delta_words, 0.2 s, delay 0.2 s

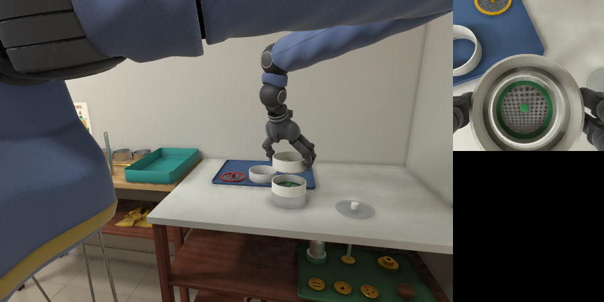R 208 299 882, 29 88 38, 79 0 -61, 113, tips 0 -70 177, 15 65 178, -15 66 178. Base. Camera 461, -1 28 96, 100 4 0

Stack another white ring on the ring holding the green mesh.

R left 1 down 3 away 1 close 14t500510501i500492500m500492500 B500500500
